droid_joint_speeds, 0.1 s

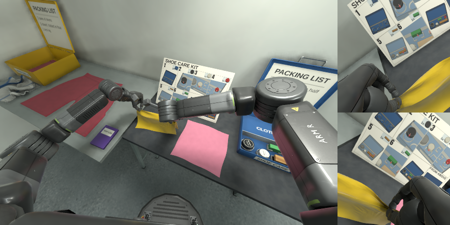R joints 89 8 -109 96 -131 84 -59, 475 26 112, 3 8 -100, 93 -37 0, 0, tips 16 39 123, 17 54 124, 6 45 63, -10 43 56, -22 42 51. L joints 48 43 -48 93 55 -63 17, 548 211 111, -3 -8 -100, -93 36 0, 0, tips 15 -38 123, 17 -53 124, 6 -45 62, -10 -43 56, -22 -42 51. Torso joints 341. Base. Head 5 48. Camera 77 9 630, 66 6 -75, 9 -100 0

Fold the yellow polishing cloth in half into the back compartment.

[0.30, 0.06, 0.23, 0.30, 0.31, 0.28, -0.01, 1.00, 0.000, 0.000, 0.000, 0.000, 0.000, 0.000, 0.000, 0.000, 0.000, 0.000, 0.000, 0.000, 0.000, 0.000, 0.000, 0.23, 0.17, 0.04, 0.36, 0.17, -0.33, 0.21, 1.00, 0.000, 0.000, 0.000, 0.000, 0.000, 0.000, 0.000, 0.000, 0.000, 0.000, 0.000, 0.000, 0.000, 0.000, 0.000, 0.003, 0.000, 0.000, 0.00, 0.00, 0.00]
